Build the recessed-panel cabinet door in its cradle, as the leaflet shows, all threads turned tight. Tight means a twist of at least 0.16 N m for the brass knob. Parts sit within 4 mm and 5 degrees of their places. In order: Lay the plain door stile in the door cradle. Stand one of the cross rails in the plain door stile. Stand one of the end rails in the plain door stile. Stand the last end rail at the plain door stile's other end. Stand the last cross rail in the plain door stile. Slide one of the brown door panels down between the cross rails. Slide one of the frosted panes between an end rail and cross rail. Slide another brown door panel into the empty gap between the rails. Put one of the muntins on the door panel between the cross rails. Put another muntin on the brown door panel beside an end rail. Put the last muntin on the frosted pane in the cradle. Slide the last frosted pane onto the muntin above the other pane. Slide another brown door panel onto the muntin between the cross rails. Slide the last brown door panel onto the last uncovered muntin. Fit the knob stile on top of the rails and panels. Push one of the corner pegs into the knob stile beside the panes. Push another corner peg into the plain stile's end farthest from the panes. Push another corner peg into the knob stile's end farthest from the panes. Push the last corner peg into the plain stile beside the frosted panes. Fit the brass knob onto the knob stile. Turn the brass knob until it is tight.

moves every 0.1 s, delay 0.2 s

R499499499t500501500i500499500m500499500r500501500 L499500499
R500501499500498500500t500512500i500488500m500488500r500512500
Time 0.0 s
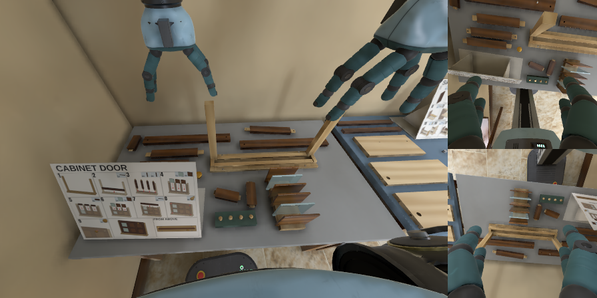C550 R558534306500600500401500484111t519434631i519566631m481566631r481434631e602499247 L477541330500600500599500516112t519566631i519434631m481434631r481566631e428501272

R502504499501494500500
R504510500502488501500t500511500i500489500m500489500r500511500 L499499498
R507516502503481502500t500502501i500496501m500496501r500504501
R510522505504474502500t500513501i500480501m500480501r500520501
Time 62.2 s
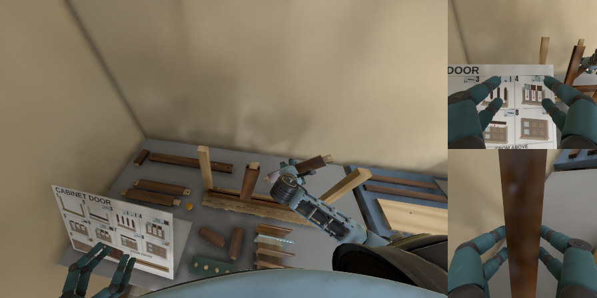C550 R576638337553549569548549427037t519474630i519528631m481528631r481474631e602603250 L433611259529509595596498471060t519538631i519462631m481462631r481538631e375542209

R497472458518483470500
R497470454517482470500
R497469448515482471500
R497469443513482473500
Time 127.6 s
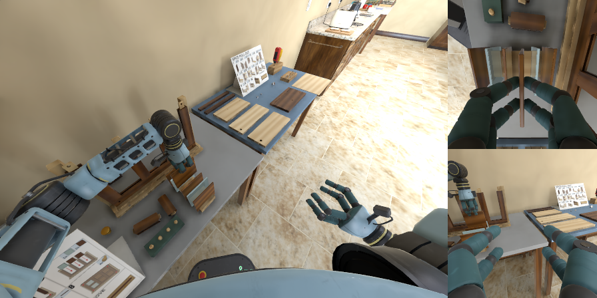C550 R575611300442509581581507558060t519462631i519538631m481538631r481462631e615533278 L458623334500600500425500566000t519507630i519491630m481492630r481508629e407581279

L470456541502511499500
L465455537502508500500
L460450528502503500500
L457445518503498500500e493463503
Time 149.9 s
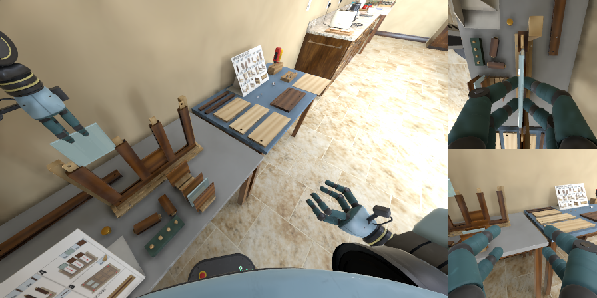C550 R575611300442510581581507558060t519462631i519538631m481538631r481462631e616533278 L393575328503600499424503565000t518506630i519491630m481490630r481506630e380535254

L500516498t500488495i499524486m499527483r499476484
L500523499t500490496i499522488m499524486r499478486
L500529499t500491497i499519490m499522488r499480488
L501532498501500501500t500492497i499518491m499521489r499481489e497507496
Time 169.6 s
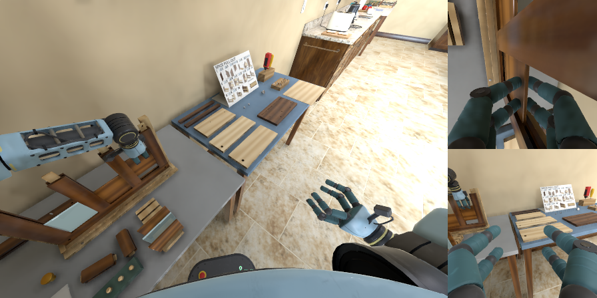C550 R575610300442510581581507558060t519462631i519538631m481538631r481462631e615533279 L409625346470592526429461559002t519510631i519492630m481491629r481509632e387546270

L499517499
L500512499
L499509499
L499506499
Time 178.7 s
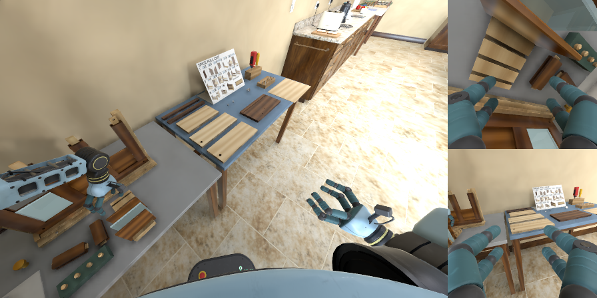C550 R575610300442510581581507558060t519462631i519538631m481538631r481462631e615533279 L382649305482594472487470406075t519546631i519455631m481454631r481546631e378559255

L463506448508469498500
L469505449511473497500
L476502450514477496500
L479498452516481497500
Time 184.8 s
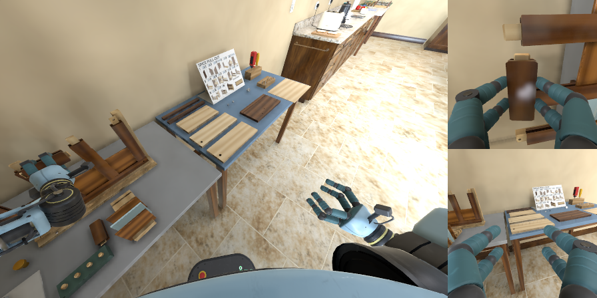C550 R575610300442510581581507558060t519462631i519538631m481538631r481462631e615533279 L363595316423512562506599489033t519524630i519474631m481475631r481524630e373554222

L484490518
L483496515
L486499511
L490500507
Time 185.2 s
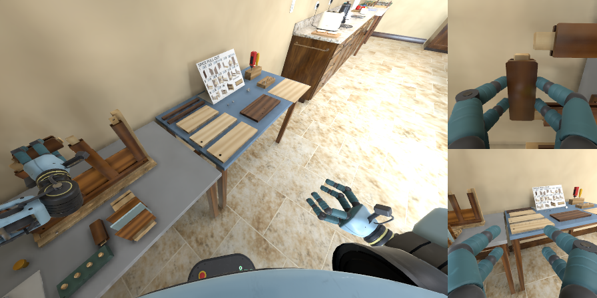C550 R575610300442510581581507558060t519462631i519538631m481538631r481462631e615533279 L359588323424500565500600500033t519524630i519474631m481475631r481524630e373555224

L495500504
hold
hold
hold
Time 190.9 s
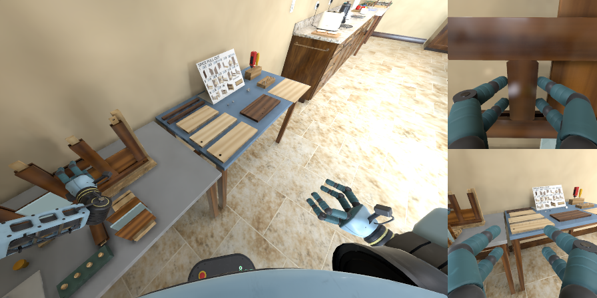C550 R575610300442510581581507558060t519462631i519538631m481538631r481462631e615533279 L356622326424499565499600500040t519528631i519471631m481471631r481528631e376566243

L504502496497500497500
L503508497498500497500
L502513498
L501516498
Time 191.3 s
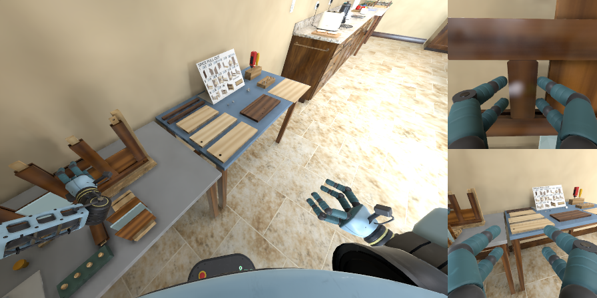C550 R575610300442510581581507558060t519462631i519538631m481538631r481462631e615533279 L357623325424503565502600498041t519528631i519471631m481471631r481528631e376566242

L500516498
L500514499e504505509
L501509498
L503502497
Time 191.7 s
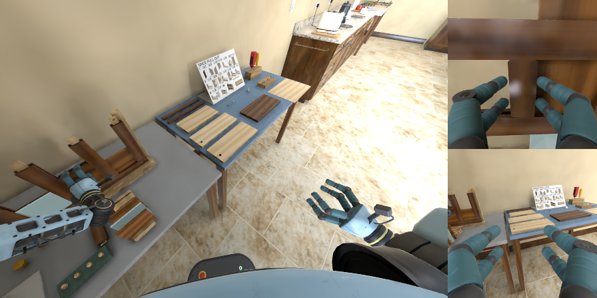C550 R575610300442510581581507558060t519462631i519538631m481538631r481462631e615533279 L357628325424504565503600497041t519528631i519471631m481471631r481528631e377568244

L507498493t500501500r500501500
L512496489i500499500
L513497488
Lt500501500m500499500r500501500
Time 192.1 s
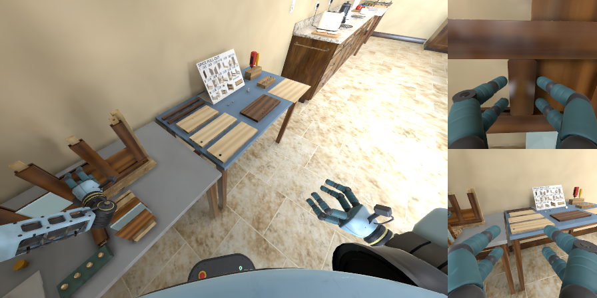C550 R575610300442510581581507558060t519462631i519538631m481538631r481462631e615533279 L359629324424504565503600497041t519528631i519471631m481471631r481529631e377569245

hold
hold
hold
L504499495t500513500i500488500m500488500r500512500
L509499491499499498500t500516500i500484500m500484500r500516500
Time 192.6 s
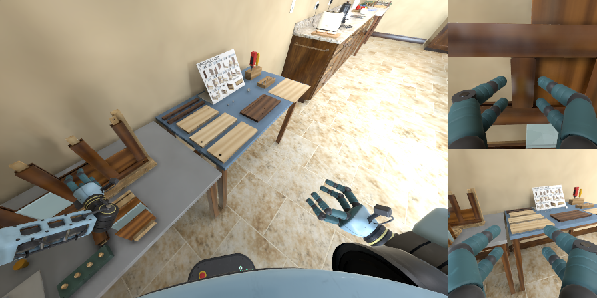C550 R575610300442510581581507558060t519462631i519538631m481538631r481462631e615533279 L361629321424504565503600497043t519529631i519470631m481470631r481529631e377568244

L513501485499497495500t500514500
L514503483499494491500m500492500
L512505481499490485500
L509507481498486479500
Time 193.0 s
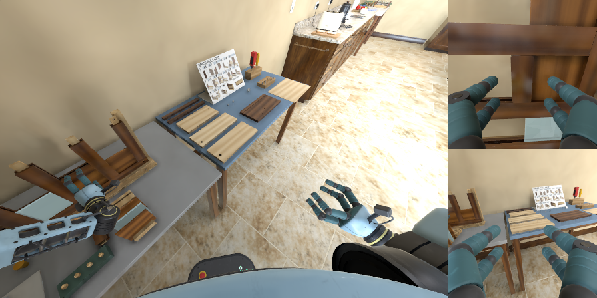C550 R575610300442510581581507558060t519462631i519538631m481538631r481462631e615533279 L364629318423507563506600496072t519544631i519456631m481457631r481543631e376568243

L504509481498483475500
L501510482498481472500
L499510482498479471500
L499510483498478470500
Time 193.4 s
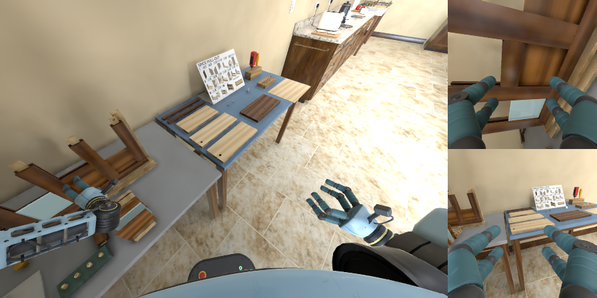C550 R575610300442510581581507558060t519462631i519538631m481538631r481462631e615533279 L367632312418528550531595497075t519546631i519455631m481455631r481545631e375567241

L499509482499478470500
L500509482499479470500
L500509481499478470500
L500509480499478470500
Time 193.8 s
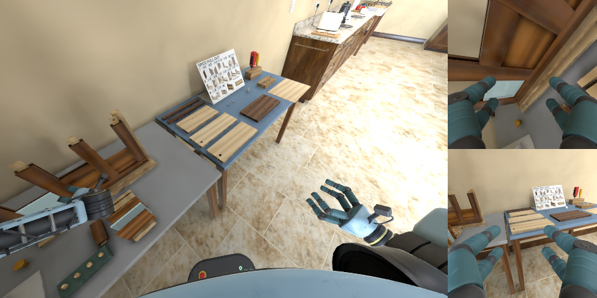C550 R575610300442510581581507558060t519462631i519538631m481538631r481462631e615533279 L366637305423557528561579508075t519546631i519454631m481455631r481545631e374563237

L501509479500478470500
L501509479501478470500
L502509478501477470500
L502508478501477471500
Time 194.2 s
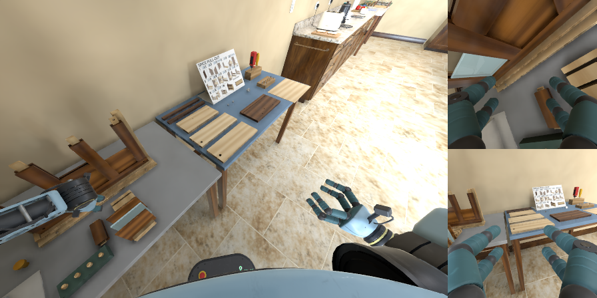C550 R575610300442510581581507558060t519462631i519538631m481538631r481462631e615533279 L367641299442581511580554526075t519546631i519454631m481455631r481545631e373559232

L503509477501477471500
L503510477502477472500
L504513477502479475500
L505515479502481478500
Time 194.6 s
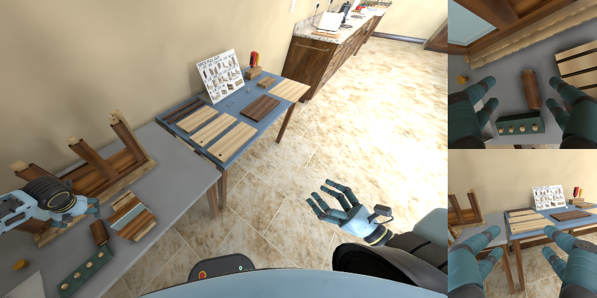C550 R575610300442510581581507558060t519462631i519538631m481538631r481462631e615533279 L369644291472596500584524549075t519546631i519454631m481455631r481545631e373556225

L505518484502486483500
L504519488501490488500
L503517493
L502513496
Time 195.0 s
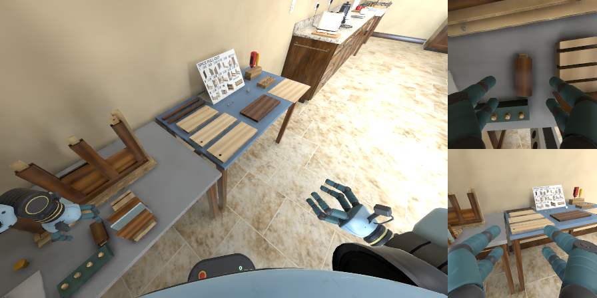C550 R575610300442510581581507558060t519462631i519538631m481538631r481462631e615533279 L371650285496600499575503566075t519546631i519454631m481455631r481545631e373554221

L501508498
hold
hold
hold
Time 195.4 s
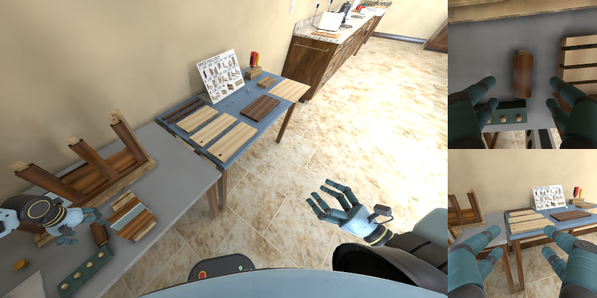C550 R575610300442510581581507558060t519462631i519538631m481538631r481462631e615533279 L371654284500600499573501569075t519546631i519454631m481455631r481545631e373555222

hold
L500502499t500494500i500505500m500505500r500494500
L500506499
L501513499t500494500i500505500m500505500
L501519499501499500500t500494500i500505500m500505500r500495500
L501525500t500495500i500505500m500505500r500495500
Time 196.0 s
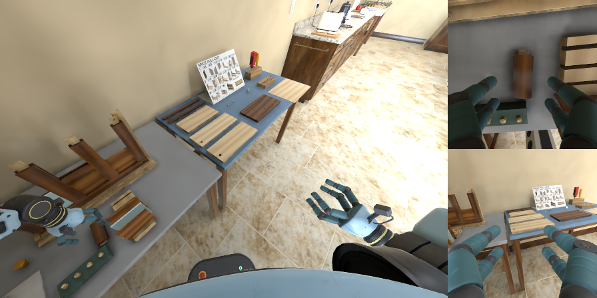C550 R575610300442510581581507558060t519462631i519538631m481538631r481462631e615533279 L371655284500600499573501568068t519542631i519457631m481458631r481542631e373555222

L500527499t500495500i500505500m500505500r500495500
L501526499t500495500i500505500m500505500r500495500
L501521499t500495500i500505500m500505500r500495500
L501514499t500495500i500505500m500505500r500495500
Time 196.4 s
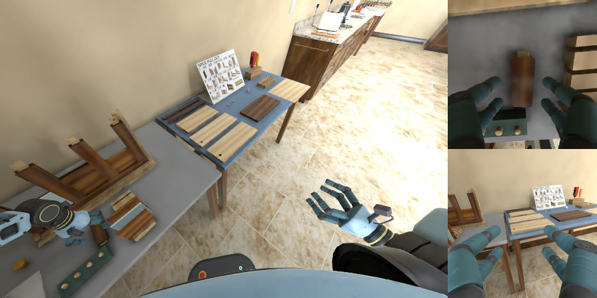C550 R575610300442510581581507558060t519462631i519538631m481538631r481462631e615533279 L372663284500600500572500569057t519535631i519462631m481463631r481537631e373558226

L500508499t500495500i500505500m500505500r500495500
Lt500495500i500505500m500505500r500495500
Lt500496500i500505500m500505500r500495500
Lt500495500i500505500m500505500r500495500
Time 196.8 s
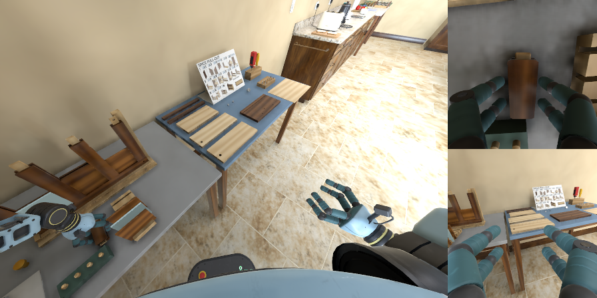C550 R575610300442510581581507558060t519462631i519538631m481538631r481462631e615533279 L372669284500600500572500569045t519530631i519468631m481468631r481531631e373561228

Lt500496500i500505500m500505500r500495500
Lt500501500i500501500m500505500r500495500
Lt500495499i500508498m500508498r500492498
L500498500t500484495i500525492m500524492r500476492
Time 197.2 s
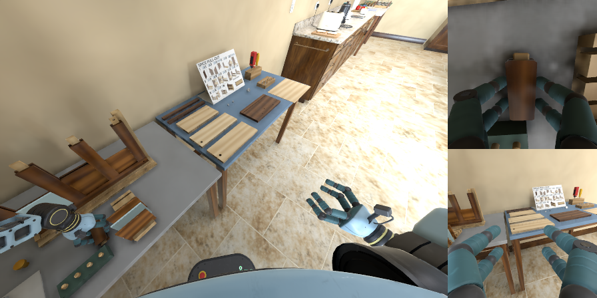C550 R575610300442510581581507558060t519462631i519538631m481538631r481462631e615533279 L372669284500600500572500569037t519525631i519472631m481473631r481526631e373561229

L500495500t500474489i500539482m500538482r500463482
L500488500t500472487i500541478m500541478r500459478
L500480502500501501500t500473488
L499469508500505504500m500541478r500461479
L499460515500509508500i500541478
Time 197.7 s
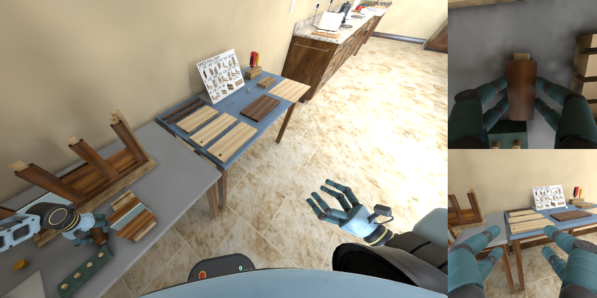C550 R575610300442510581581507558060t519462631i519538631m481538631r481462631e615533279 L372668284500600500572500569033t519523630i519474631m481474631r481524631e373560228

L500454525500515513500
L502452533500519518500
L505453538500523523500
L508454540500525526500
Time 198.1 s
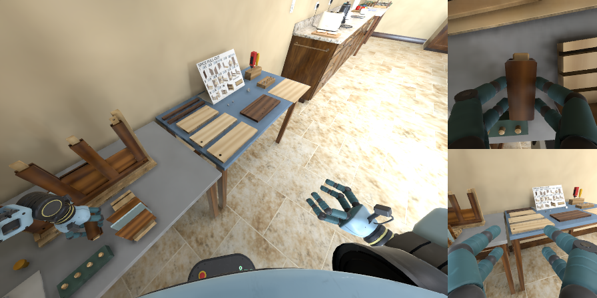C550 R575610300442510581581507558060t519462631i519538631m481538631r481462631e615533279 L371656288492600501578506562033t519523630i519474631m481474631r481524631e373557226

L510455540500525528500
L511456539501525529500
L512456539502524529500
L513456538503524530500e504504527
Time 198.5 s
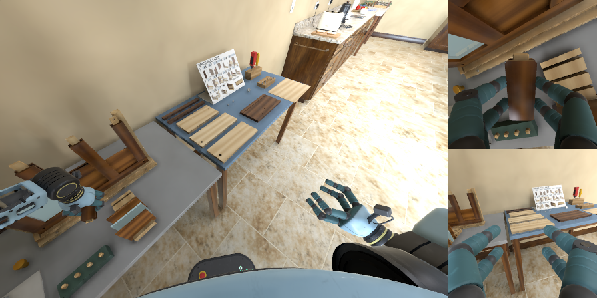C550 R575610300442510581581507558060t519462631i519538631m481538631r481462631e615533279 L372640301465594506587530538033t519523630i519474631m481474631r481524631e373558231

L514457536503523531500e505503528
L515457536503522531500
L516457535504521532500
L516456535504521532500
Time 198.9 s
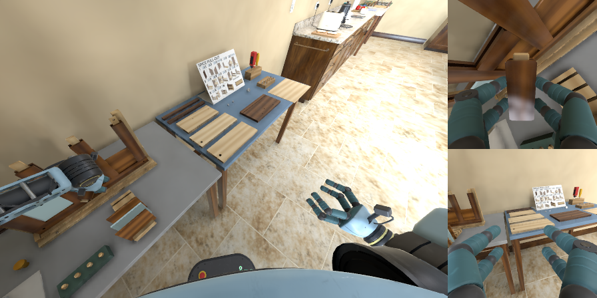C550 R575610300442510581581507558060t519462631i519538631m481538631r481462631e615533279 L376625315439576522580559515033t519523630i519474631m481474631r481524631e374560239

L516456534504520533500
L516456534504519533500
L517456533505518533500
L517457533505517533500e508496522
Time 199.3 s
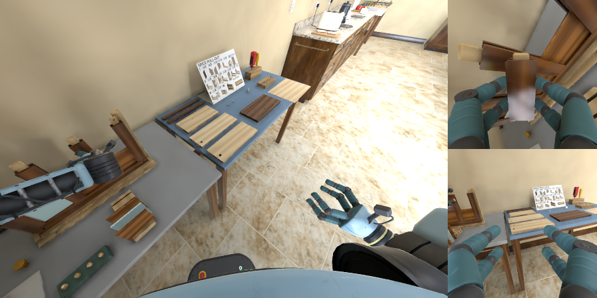C550 R575610300442510581581507558060t519462631i519538631m481538631r481462631e615533279 L380610328423549541555584501033t519523630i519474631m481474631r481524631e376561248

L514462531504515530500e508495520
L508468529503512526500
L499477526503508520500
L491485523502505514500
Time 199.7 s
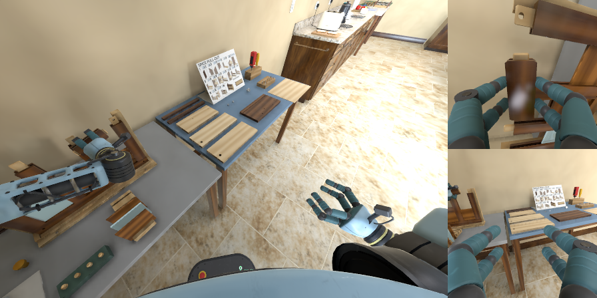C550 R575610300442510581581507558060t519462631i519538631m481538631r481462631e615533279 L385594340421517559520598499033t519523630i519474631m481474631r481524631e379560255

L485493520
L483498517
L485500512
L489501508
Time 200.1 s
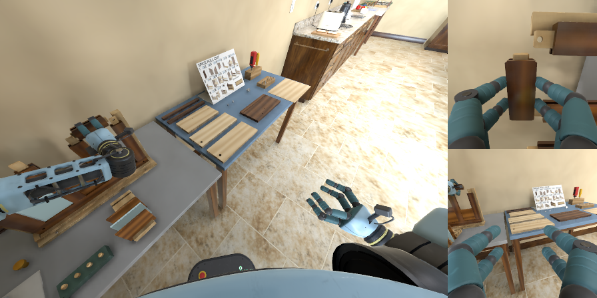C550 R575610300442510581581507558060t519462631i519538631m481538631r481462631e615533279 L384588349424500565501600500033t519523630i519474631m481474631r481524631e380560258

hold
L497500501
hold
hold
